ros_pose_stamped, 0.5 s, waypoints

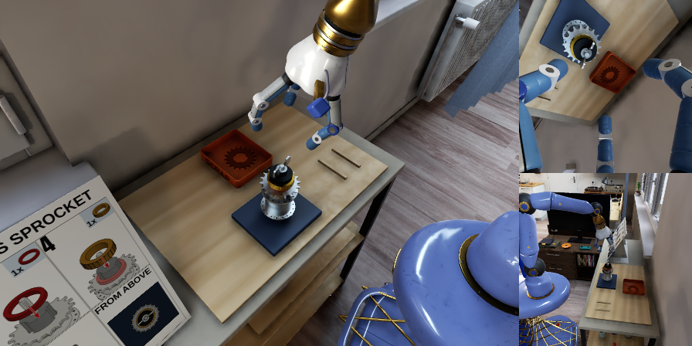R 484 83 278, 31 6 -95, 95 -12 30, 89, tips 0 -52 147, 45 26 146, -45 26 147. Camera 311 477 635, 32 -58 -75, -86 -51 2
pose: {position: {x: 0.4838, y: 0.0827, z: 0.2785}, orientation: {x: 0.735, y: 0.659, z: 0.138, w: 0.081}}
gripper: {position: 0.0885}
thumb: {thumb_x: 0.0000, thumb_y: -0.0523, thumb_z: 0.1467}
index: {index_x: 0.0454, index_y: 0.0258, index_z: 0.1464}
middle: {middle_x: -0.0454, middle_y: 0.0257, middle_z: 0.1468}

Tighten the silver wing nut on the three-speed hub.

finished: true
